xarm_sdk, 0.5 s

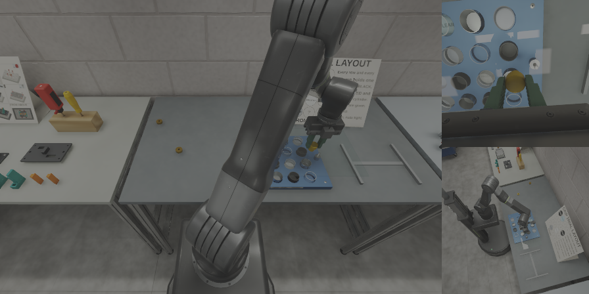R 411 -348 111, 0 0 -100, 0 -100 0, 31. Base. Head 0 49. Camera -90 -2 670, 66 0 -75, 0 -100 0
arm.set_servo_cartesian([410.7, -348.4, 110.7, 179.8, 0.1, -0.1])
arm.set_gripper_position(238)
base.move(0.0, 0.0, 0.0)
head.move(0.0, 48.8)

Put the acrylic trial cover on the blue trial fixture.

arm.set_servo_cartesian([413.7, -249.5, 105.1, 180.1, 0.1, 0.0])
arm.set_gripper_position(0)
base.move(0.0, -0.1, 0.0)
head.move(-0.2, 48.7)
